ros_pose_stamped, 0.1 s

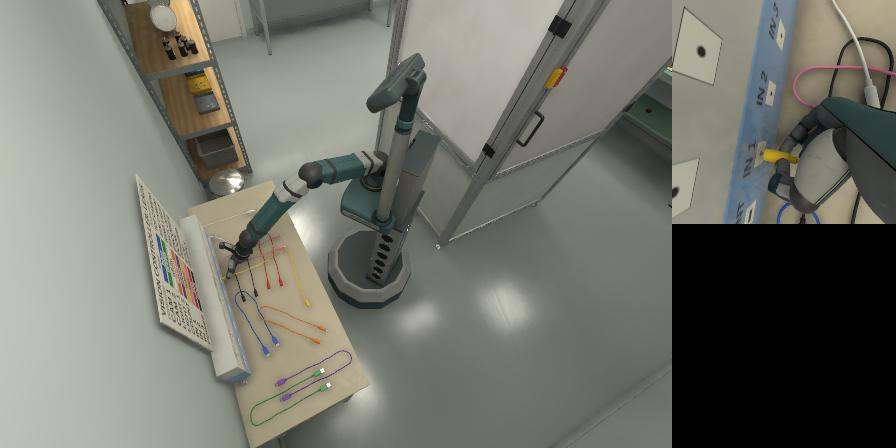R 402 691 43, -8 88 -48, 52 -37 -77, 1, tips 15 35 106, 18 56 109, 7 45 62. Base. Camera -253 903 1283, 27 -47 -84, -86 -51 1
pose: {position: {x: 0.4021, y: 0.6914, z: 0.0428}, orientation: {x: -0.821, y: -0.252, z: -0.106, w: 0.501}}
gripper: {position: 0.0008}
thumb: {thumb_x: 0.0155, thumb_y: 0.0349, thumb_z: 0.1059}
index: {index_x: 0.0183, index_y: 0.0564, index_z: 0.1089}
middle: {middle_x: 0.0066, middle_y: 0.0449, middle_z: 0.0623}
base: {forward: 0.0000, left: 0.0000, turn_left: 0.000}

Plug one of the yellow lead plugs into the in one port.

pose: {position: {x: 0.4069, y: 0.7000, z: 0.0437}, orientation: {x: -0.820, y: -0.252, z: -0.106, w: 0.503}}
gripper: {position: 0.0000}
thumb: {thumb_x: 0.0205, thumb_y: 0.0545, thumb_z: 0.0939}
index: {index_x: 0.0234, index_y: 0.0365, index_z: 0.0947}
middle: {middle_x: 0.0065, middle_y: 0.0450, middle_z: 0.0630}
base: {forward: -0.0003, left: 0.0000, turn_left: 0.000}
